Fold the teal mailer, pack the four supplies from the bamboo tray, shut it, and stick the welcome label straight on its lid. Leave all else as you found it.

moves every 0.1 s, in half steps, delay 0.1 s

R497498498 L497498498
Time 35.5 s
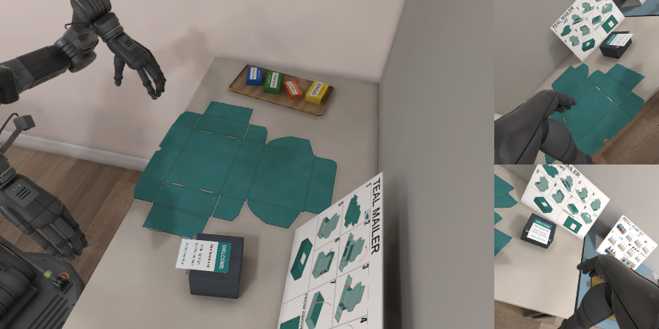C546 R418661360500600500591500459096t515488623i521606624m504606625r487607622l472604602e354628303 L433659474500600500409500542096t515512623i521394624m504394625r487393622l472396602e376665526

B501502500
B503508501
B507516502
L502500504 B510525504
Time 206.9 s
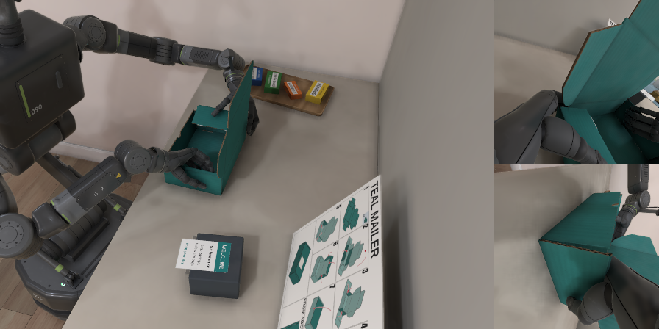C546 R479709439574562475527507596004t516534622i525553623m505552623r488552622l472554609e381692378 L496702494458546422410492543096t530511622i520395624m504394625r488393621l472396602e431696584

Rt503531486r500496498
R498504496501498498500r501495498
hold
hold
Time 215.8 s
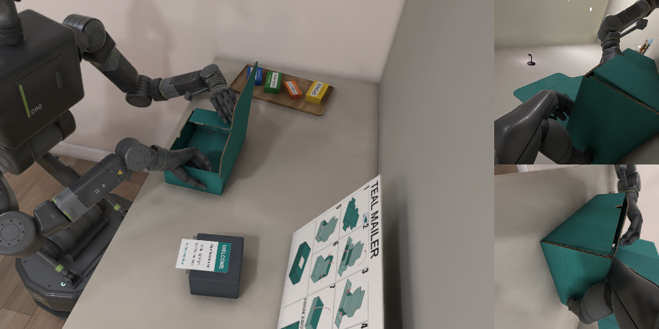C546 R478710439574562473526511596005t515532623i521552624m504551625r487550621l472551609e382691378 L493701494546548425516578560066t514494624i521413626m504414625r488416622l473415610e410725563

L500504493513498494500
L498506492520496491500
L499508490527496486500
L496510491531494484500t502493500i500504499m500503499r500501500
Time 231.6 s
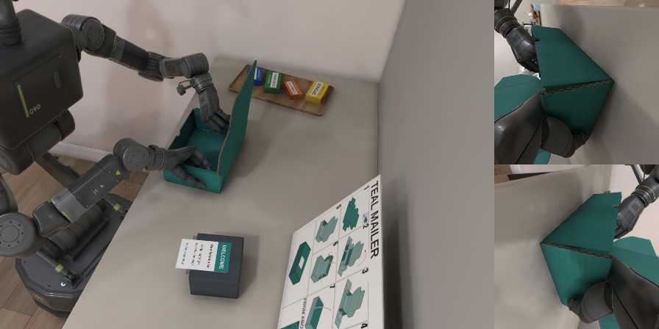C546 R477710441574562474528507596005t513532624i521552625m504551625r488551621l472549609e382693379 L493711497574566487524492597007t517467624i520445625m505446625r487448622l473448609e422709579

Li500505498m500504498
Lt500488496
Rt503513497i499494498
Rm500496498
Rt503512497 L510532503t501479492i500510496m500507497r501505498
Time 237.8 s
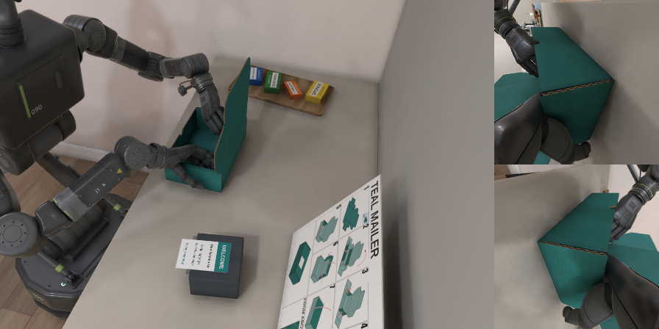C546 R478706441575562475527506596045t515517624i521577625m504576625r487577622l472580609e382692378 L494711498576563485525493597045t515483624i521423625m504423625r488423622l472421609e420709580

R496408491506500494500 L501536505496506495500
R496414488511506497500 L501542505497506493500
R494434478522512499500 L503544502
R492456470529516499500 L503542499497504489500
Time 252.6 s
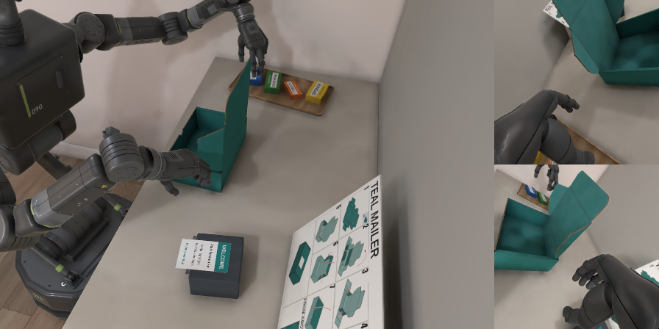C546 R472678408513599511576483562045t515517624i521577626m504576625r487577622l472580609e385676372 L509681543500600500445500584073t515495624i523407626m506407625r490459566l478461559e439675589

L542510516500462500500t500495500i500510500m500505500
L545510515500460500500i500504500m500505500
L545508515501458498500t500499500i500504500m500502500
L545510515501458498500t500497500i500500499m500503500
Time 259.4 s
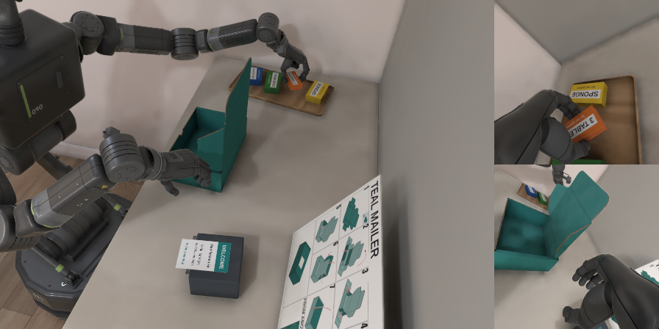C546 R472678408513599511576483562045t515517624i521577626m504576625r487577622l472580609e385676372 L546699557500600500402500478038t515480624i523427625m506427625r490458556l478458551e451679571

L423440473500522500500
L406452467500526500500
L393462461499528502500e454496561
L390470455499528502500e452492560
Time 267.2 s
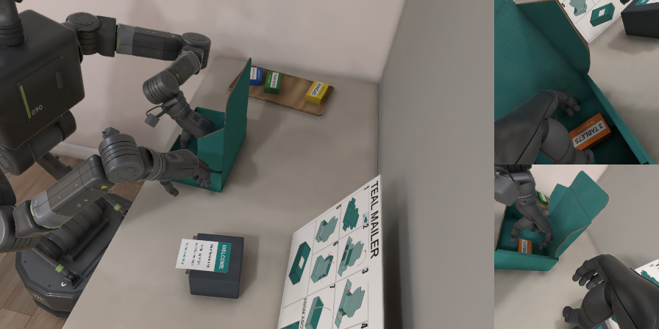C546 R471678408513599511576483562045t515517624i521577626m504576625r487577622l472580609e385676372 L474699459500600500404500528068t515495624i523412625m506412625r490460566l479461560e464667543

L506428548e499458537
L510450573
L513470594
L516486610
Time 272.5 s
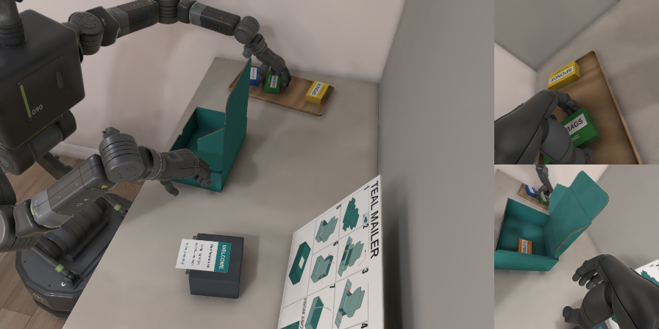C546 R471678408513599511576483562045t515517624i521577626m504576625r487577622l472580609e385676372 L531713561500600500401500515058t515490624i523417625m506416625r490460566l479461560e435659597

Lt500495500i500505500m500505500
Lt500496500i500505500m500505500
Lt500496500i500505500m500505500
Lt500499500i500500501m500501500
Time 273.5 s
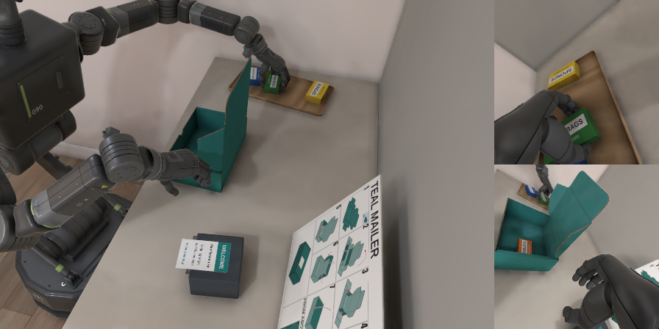C546 R471678408513599511576483562045t515517624i521577626m504576625r487577622l472580609e385676372 L531713561500600500401500515050t515486624i524421625m506421625r491460562l479461556e435659597

Lr499500497l500500498
Lr499500497l500500498
hold
Lr500499497l500499498
hold
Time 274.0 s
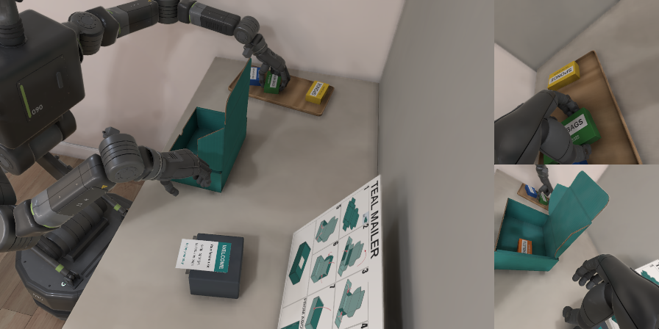C546 R471678408513599511576483562045t515517624i521577626m504576625r487577622l472580609e385676372 L531713561500600500401500515049t515486625i523422625m507421625r490460558l479460552e435659597

hold
L497492498r500499499l500499499
L497482498
L497472501
L497458501r500499499
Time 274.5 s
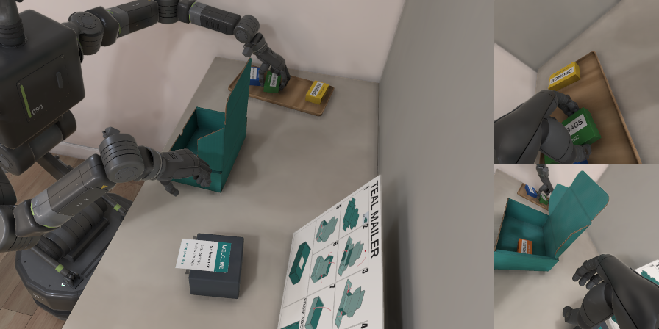C546 R471678408513599511576483562045t515517624i521577626m504576625r487577622l472580609e385676372 L531711561500600500401500515049t515486625i523422625m507421625r490459557l478459551e434659597

L498450499
L499444497
L497450498
L497458498
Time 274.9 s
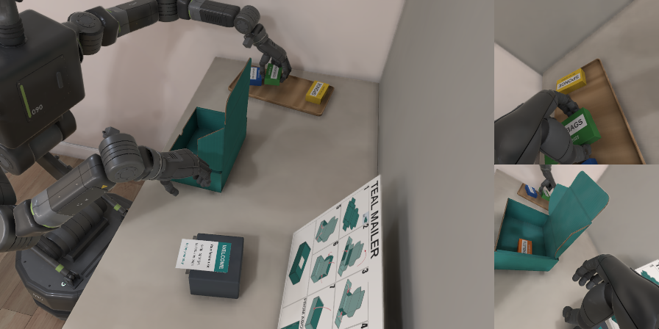C546 R471678408513599511576483562045t515517624i521577626m504576625r487577622l472580609e385676372 L531702561500600500401500514049t515486625i523422625m507421625r490458556l478459551e435657597

L496470500
L498482499
hold
hold
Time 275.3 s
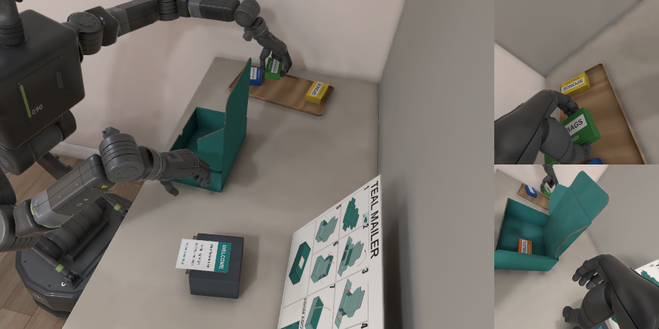C546 R471678408513599511576483562045t515517624i521577626m504576625r487577622l472580609e385676372 L531698561500600500401500515049t515486625i523422625m507421625r490458556l478459551e435657597

hold
L495488497
L489478491
L477466479
L463462468500504500500
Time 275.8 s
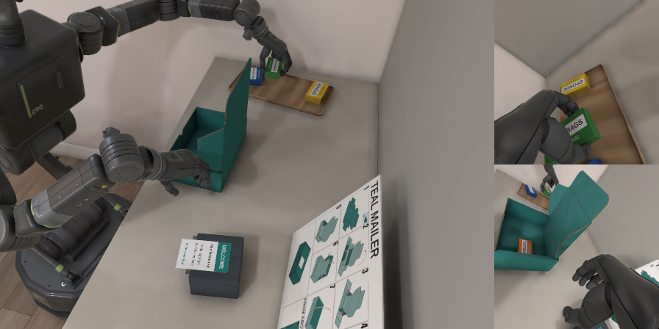C546 R471678408513599511576483562045t515517624i521577626m504576625r487577622l472580609e385676372 L530696560500600500401500515049t515486625i523422625m507421625r490458556l478459551e434656597

L446458454500506500500
L433456441500508500500
L423462430500508500500
L419468426500508500500t502488499r499499499
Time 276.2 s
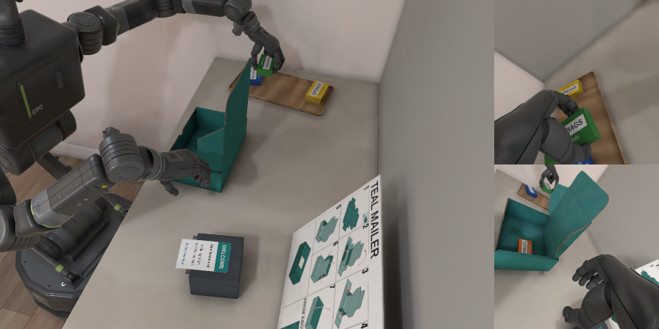C546 R471678408513599511576483562045t515517624i521577626m504576625r487577622l472580609e385676372 L519688551500600500402500518049t515486625i523422625m507421625r490458556l478459551e431654600

L416476422500508500500
L415482421500508500500
L414490423501508503500
L416496419501506503500
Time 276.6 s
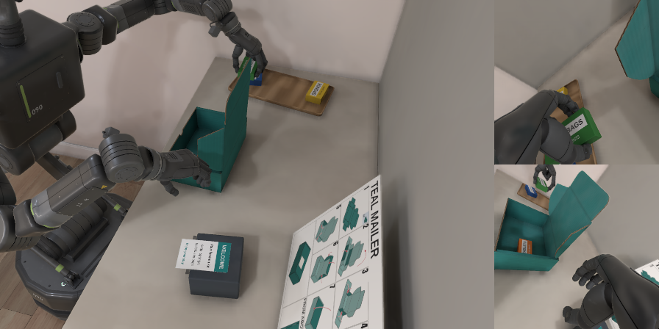C546 R471678408513599511576483562045t515517624i521577626m504576625r487577622l472580609e385676372 L503685537501600500403501523049t516486625i523422625m506422625r490457556l478459551e429654601

L423496414499506502500
L432498408t500487498e540508473
L443498401500504500500
L453498395
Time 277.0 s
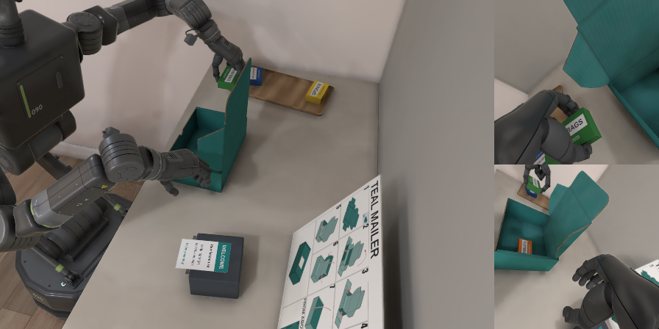C546 R471678408513599511576483562045t515517624i521577626m504576625r487577622l472580609e385676372 L489685520500600500404500526049t516486625i523422625m506422625r489457556l478459551e436655596

L463500391
L469500388499502502500
L475504387
L481506391
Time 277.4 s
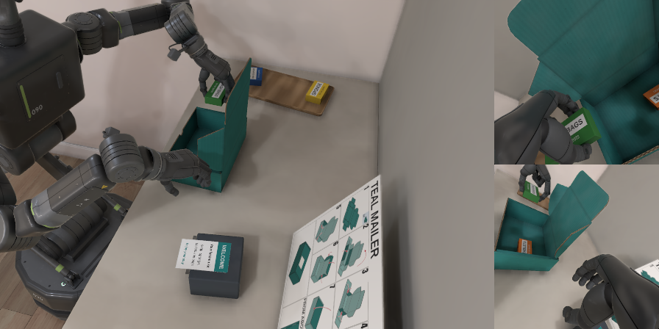C546 R472678408513599511576483562045t515517624i521577626m504576625r487577622l472580609e385676372 L482685499500600500404500528049t516486624i523422625m507422625r489457556l478459551e451660579

L484508402
L488510416t499488499i500506500e540506417
L493508438
L496504460
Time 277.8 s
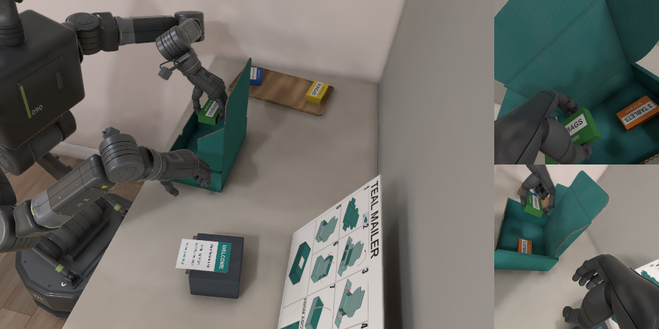C546 R471678408513599511576483562045t515517624i521577626m504576625r487577622l472580609e385676372 L480687481500600500404500528049t515486624i524422625m507422625r489457556l478459551e460661563

L498500480
L497498493
hold
hold
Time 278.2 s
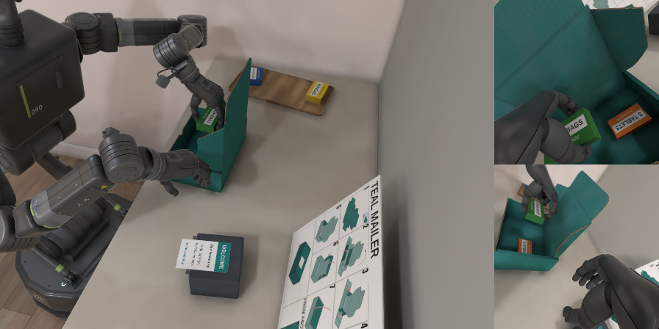C546 R471678408513599511576483562045t515517624i521577626m504576625r487577622l472580609e385676372 L480688477500600500404500528049t515486625i524422626m507422625r489457556l478459551e461662560

hold
hold
L499498502
Lt502487498
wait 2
L497508501
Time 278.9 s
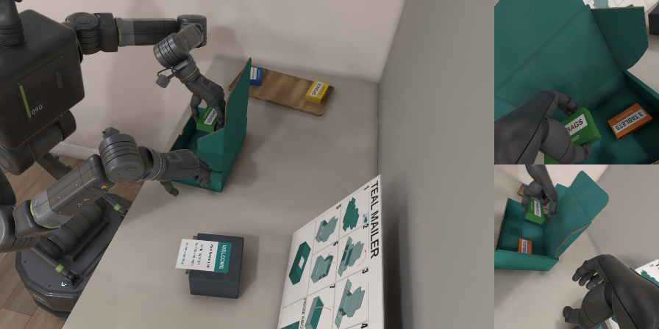C546 R471678408513599511576483562045t515517624i521577626m504576625r487577622l472580609e385676372 L480688477500600500404500528049t516486624i524422626m507422625r489457556l478459551e461662560

L497522501
L497544501
L498560499
L497570501
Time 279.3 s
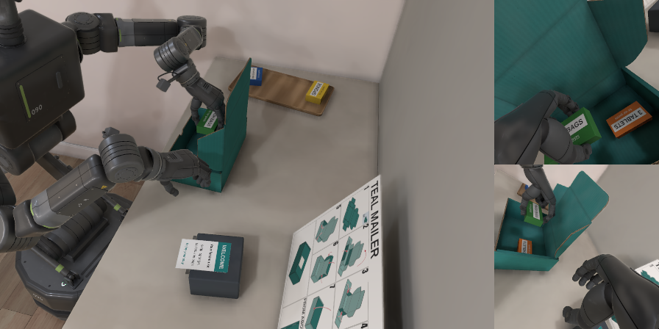C546 R471678408513599511576483562045t515517624i521577626m504576625r487577622l472580609e385676372 L480694477500600500404500528049t516486624i524422626m507422625r489457556l478459551e460665561

L497570501
L497564501
L498554499501500498500
L498540499
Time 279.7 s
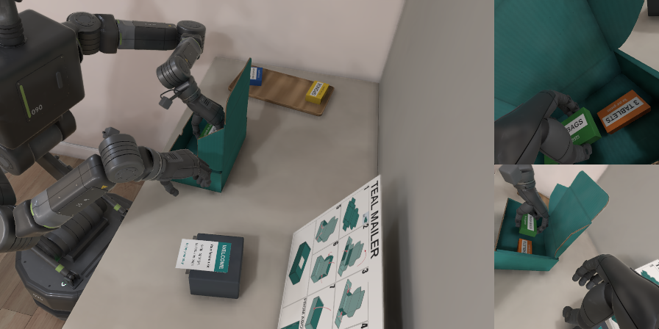C546 R471678408513599511576483562045t515517624i521577626m504576625r487577622l472580609e385676372 L480707477500600500404500528049t516486624i524422626m507422625r489457556l478459551e458671563

L498530499e496508502
L497520501e498502503
L499512502
hold
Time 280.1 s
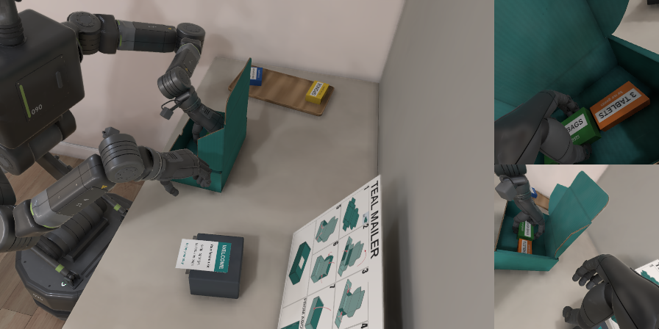C546 R471678408513599511576483562045t515517624i521577626m504576625r487577622l472580609e385676372 L480713477500600500404500528049t516486624i524422626m507422625r489457556l478459551e457672563

hold
Lt500491499i500505499m500504499
Lt500497500i500502500m500501500
Lt500501500i500499500m500499500
Lt500501500i500498500m500498500
Lt500501500i500498500m500498500
Lt500502500i500497500m500497500
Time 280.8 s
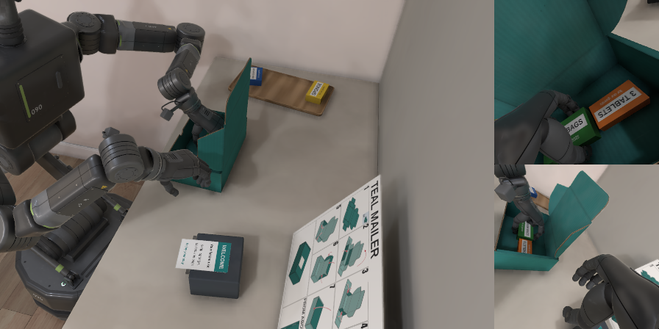C546 R471678408513599511576483562045t515517624i521577626m504576625r487577622l472580609e385676372 L480714477500600500404500528053t516488624i524420626m507420625r489457556l478459551e457673563

Lt500505500i500494500m500495500r500501501l500501501
Lt500509500i500491500m500490500r500501502l501502503
Lt500507500r500502506l501502505
Lr500501504
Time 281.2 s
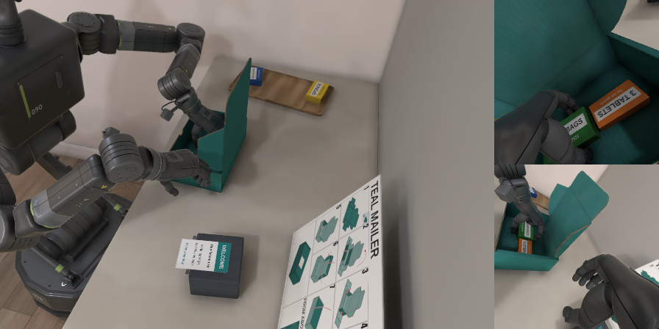C546 R471678408513599511576483562045t515517624i521577626m504576625r487577622l472580609e385676372 L480714477500600500404500528069t515495624i524412626m507411625r490459558l478461554e457673563

Lm500499500
Lr501502503l500500502
Lr501502503
Lr500501503l500500502
hold
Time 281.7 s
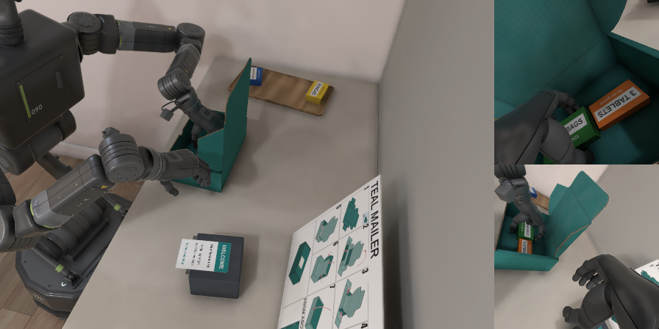C546 R471678408513599511576483562045t515517624i521577626m504576625r487577622l472580609e385676372 L480714477500600500404500528071t515497624i524411626m507410625r491461564l478461557e457673563

L498494499r500499501l500500502
L498488499r500499501
L498476499r500499501
L497462501r500500501
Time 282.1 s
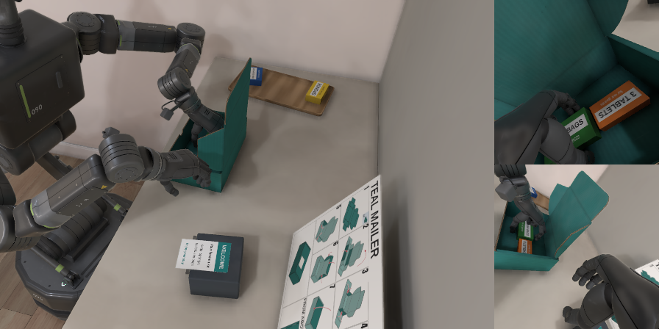C546 R471678408513599511576483562045t515517624i521577626m504576625r487577622l472580609e385676372 L480712477500600500404500528071t515497624i524411626m507410625r490460565l478461559e457672563

L497438501r500500501
L497420501l501500500
L499408509
L498408522
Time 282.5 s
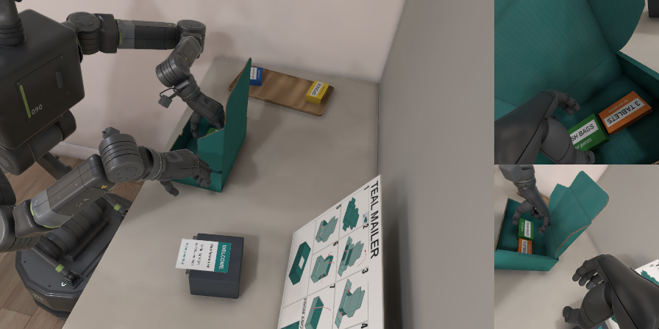C546 R471678408513599511576483562045t515517624i521577626m504576625r487577622l472580609e385676372 L480698478500600500404500528071t516497624i524411626m507410625r490460566l479461559e459667562

L500424547
L503442569e475466564
L506466595
L509480610
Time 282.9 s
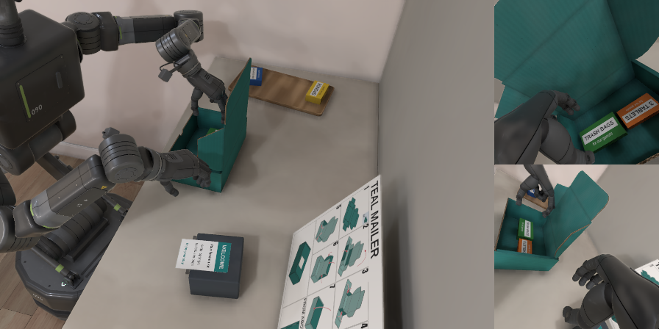C546 R471678408513599511576483562045t515517624i521577626m504576625r487577622l472580609e385676372 L481686490501600500404501528071t516497624i524411626m507410625r490460566l479461559e455660573

L512492619
L516494621
L521496620500498500500
L528496617
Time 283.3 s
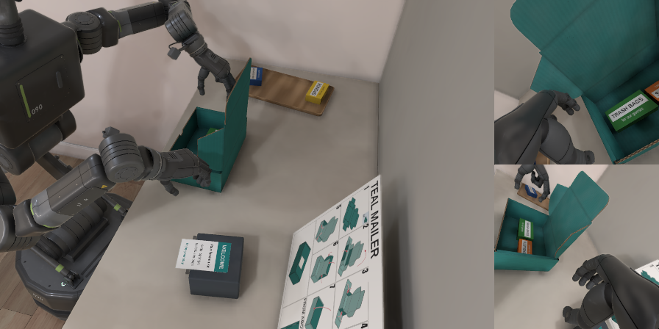C546 R471678408513599511576483562045t515517624i521577626m504576625r487577622l472580609e385676372 L484686513500600500404500528071t516497624i524411626m507410625r490460566l479461559e438656594

L539496610500496500500
L549498601500496500500
L566498588500494500500
L579498575500492500500
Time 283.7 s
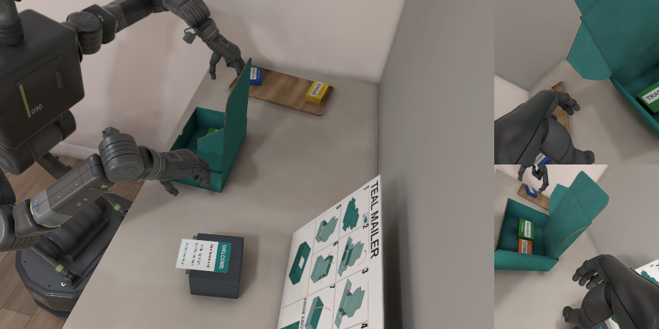C546 R471678408513599511576483562045t515517624i521577626m504576625r487577622l472580609e385676372 L494686533500600500403500525071t516497624i524411626m507410625r490460566l479461559e425652603

L592496564500492500500
L598498559501492498500
L587502561501490498500
L567508571501488498500
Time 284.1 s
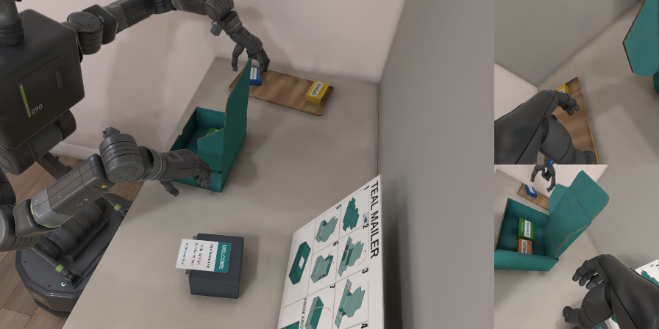C546 R472678408513599511576483562045t515517624i521577626m504576625r487577622l472580609e385676372 L512686546500600500402500520071t516497624i524411626m507410625r490460566l479461559e430654601

L536512587501488498500
L511516598501488498500
L491524604501486498500
L483534599500486500500
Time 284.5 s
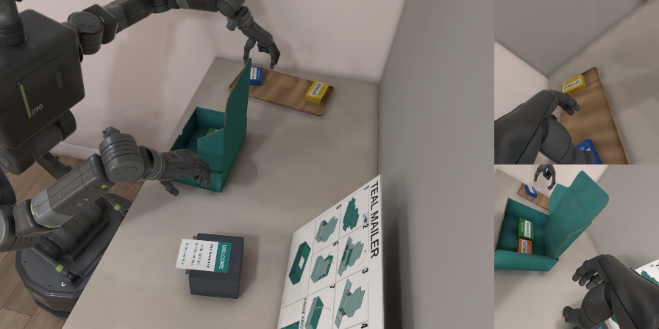C546 R471678408513599511576483562045t515517624i521577626m504576625r487577622l472580609e385676372 L517690564500600500401500512071t516497624i524411626m507410625r490460566l479461559e424652604

L483538583500490500500
L486540562500492500500e470490515
L491536534e483500509
L495528516
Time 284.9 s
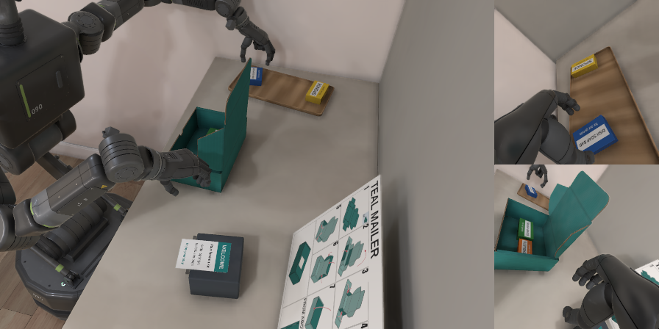C546 R471678408513599511576483562045t515517624i521577626m504576625r487577622l472580609e385676372 L515698577500600500400500506071t516497624i524411626m507410625r490460566l479461559e417649607

L497516505
hold
hold
hold
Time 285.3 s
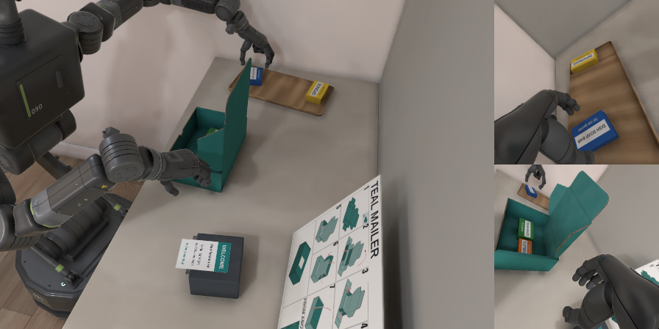C546 R471678408513599511576483562045t515517624i521577626m504576625r487577622l472580609e385676372 L515700578500600500400500506071t516497624i524411626m507410625r490460566l479461559e417649608

hold
hold
L497496498
L498496496
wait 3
L498504499
L497514498
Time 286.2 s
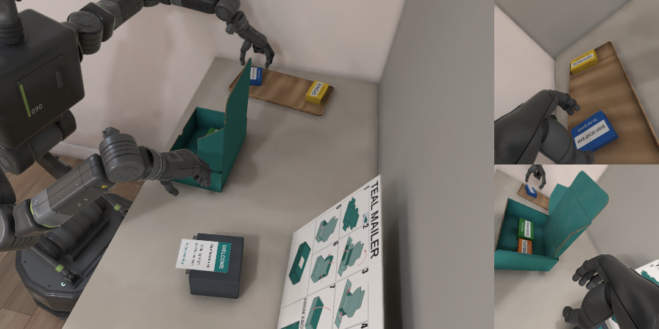C546 R471678408513599511576483562045t515517624i521577626m504576625r487577622l472580609e385676372 L515700577500600500400500506071t516497624i524411626m507410625r490460566l479461559e417649607

L497528498
L497536498
L498534499
L497530501
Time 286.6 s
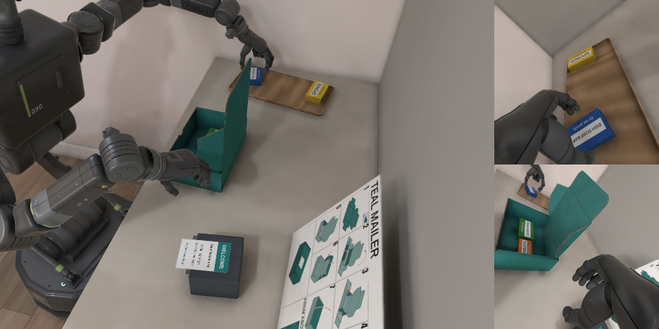C546 R471678408513599511576483562045t515517624i521577626m504576625r487577622l472580609e385676372 L515706577500600500400500506071t516497624i524411626m507410625r490460566l479461559e417649607

L497524501
L498522499
L498518499
L498512499
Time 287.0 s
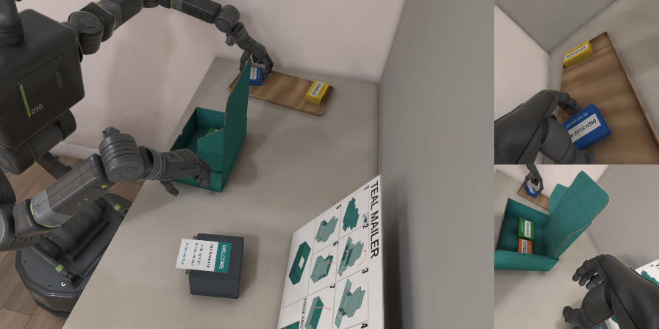C546 R471678408513599511576483562045t515517624i521577626m504576625r487577622l472580609e385676372 L515712577500600500400500506071t516497624i524411626m507410625r490460566l479461559e418650607

hold
hold
hold
Lt499497500i500501500m500503500
Lt499494500i500504500m500505500
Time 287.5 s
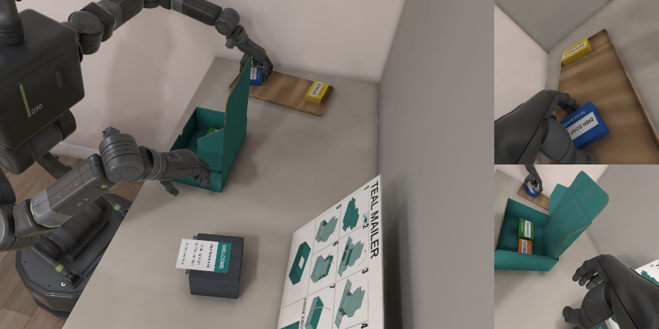C546 R471678408513599511576483562045t515517624i521577626m504576625r487577622l472580609e385676372 L515713577500600500400500506071t515496624i524411626m507411625r490460566l479461559e418650607

hold
Lt500495500i500504500m500505500
Lt500495500i500504500m500505500
Li500504500m500505500
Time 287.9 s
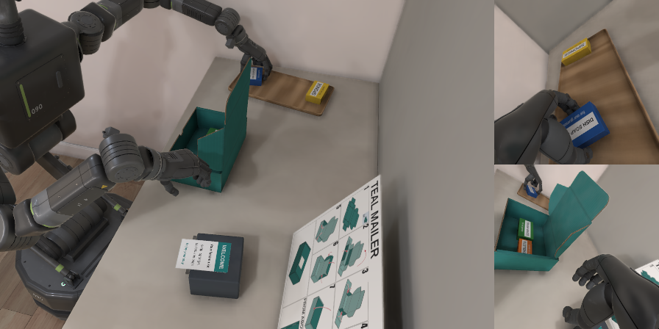C546 R471678408513599511576483562045t515517624i521577626m504576625r487577622l472580609e385676372 L515713577500600500400500506059t515490624i524415626m507417625r490460566l479461559e418650607

Lt500496500i500504500m500505500
Lt500501500i500505500m500501500
Li500505500
Li500501500
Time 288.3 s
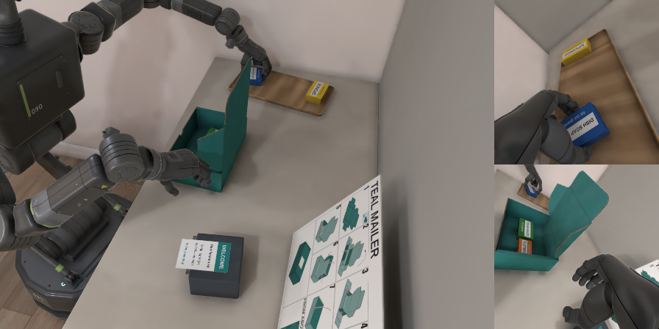C546 R471678408513599511576483562045t515517624i521577626m504576625r487577622l472580609e385676372 L515713577500600500400500506055t515490624i524420626m507419626r490460566l479461559e418650607

Lt501494500m500503500
Lt501489499i499502499m500505499r500500498l500500498
Lt501486499i499505499m500506499r500500497
Ll501500497
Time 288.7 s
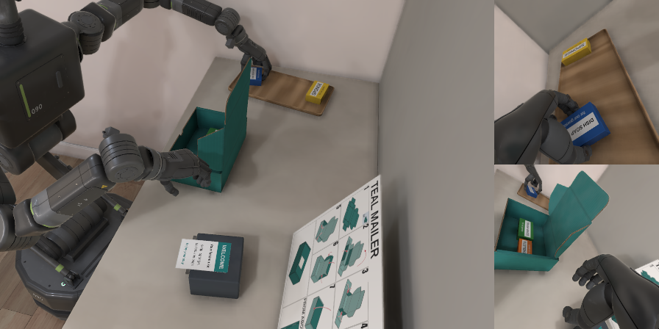C546 R471678408513599511576483562045t515517624i521577626m504576625r487577622l472580609e385676372 L515713577500600500400500506052t515487624i524420625m507420626r490460564l479461558e418650607

Lt500488499i500507500m499508499r500500497
Lr500500497l501499497
hold
Lm500507498r500500497l500500498
Lr500500497l500500498
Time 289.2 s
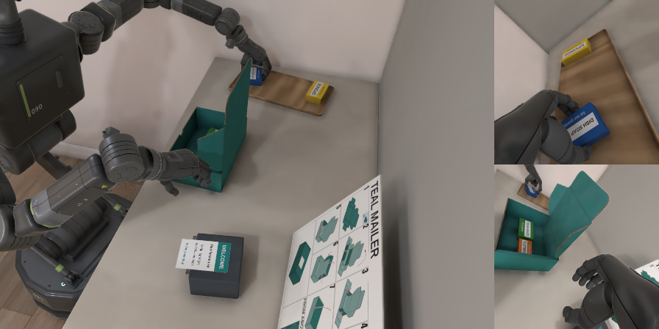C546 R471678408513599511576483562045t515517624i521577626m504576625r487577622l472580609e385676372 L515713577500600500400500506052t515488624i524421626m506421626r491460560l479460554e418650607

hold
hold
L497490498i499505499r499499498l500499498
L497480498
L498462499
